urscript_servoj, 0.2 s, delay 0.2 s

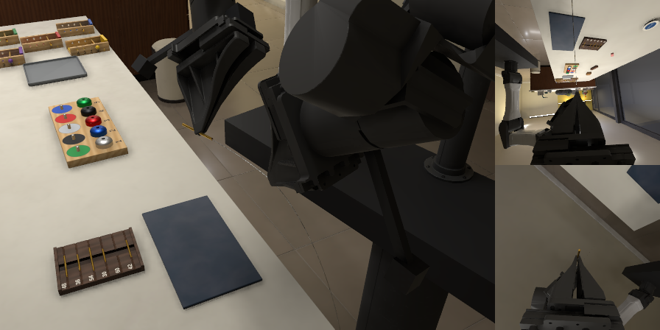R joints 23 0 96 35 60 -67, 448 -83 288, 41 72 -56, -82 2 -57, 2. L joints 18 22 66 61 38 -52, 447 52 283, 5 -85 -53, 100 6 -1, 0. Camera 702 325 545, -52 -65 -55, -78 63 0
servoj([0.3963, -0.0007, 1.6744, 0.6067, 1.0435, -1.1700]) # right
rq_move(248) # right
servoj([0.3208, 0.3862, 1.1500, 1.0638, 0.6597, -0.9126]) # left
rq_move(255) # left

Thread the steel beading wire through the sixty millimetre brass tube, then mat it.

servoj([0.5058, 0.0813, 1.5402, 0.6804, 1.1723, -1.1458]) # right
rq_move(255) # right
